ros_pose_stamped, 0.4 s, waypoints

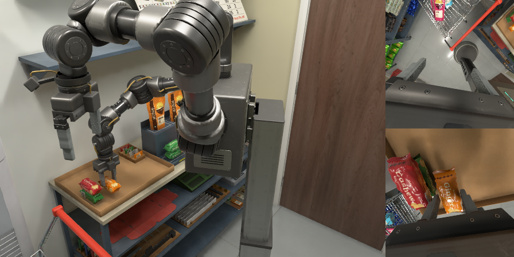R 562 -109 936, 0 0 -100, -48 -88 0, 49. L 296 448 1474, 0 0 -100, 0 -100 0, 110. Base. Camera -71 1017 1822, 19 -87 -45, -98 -21 0
right_pose: {position: {x: 0.5621, y: -0.1088, z: 0.9358}, orientation: {x: -0.968, y: 0.250, z: -0.001, w: 0.001}}
right_gripper: {position: 0.0493}
left_pose: {position: {x: 0.2964, y: 0.4477, z: 1.4741}, orientation: {x: 1.000, y: 0.000, z: -0.001, w: 0.000}}
left_gripper: {position: 0.1100}
base: {forward: 0.0000, left: 0.0000, turn_left: 0.000}

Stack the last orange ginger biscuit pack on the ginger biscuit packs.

right_pose: {position: {x: 0.5614, y: -0.1085, z: 0.9596}, orientation: {x: -0.968, y: 0.249, z: 0.000, w: 0.001}}
right_gripper: {position: 0.0254}
left_pose: {position: {x: 0.2960, y: 0.4479, z: 1.4741}, orientation: {x: 1.000, y: 0.001, z: -0.001, w: 0.000}}
base: {forward: 0.0000, left: -0.0001, turn_left: 0.000}
